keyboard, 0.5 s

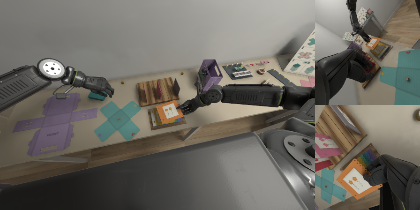R 115 525 279, -92 33 -22, 25 92 31, 0, tips 14 39 101, 18 48 104, 4 47 102, -10 55 102, -24 57 92. L -238 414 293, 12 98 13, -99 12 -4, 11, tips 12 -28 105, 20 -51 106, 5 -51 105, -8 -34 55, -18 -33 50. Base. Head -12 60. Camera 1420, 0 87 50, 100 0 0

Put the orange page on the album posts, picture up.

R> d3 f30 w4 k4 e4 j1
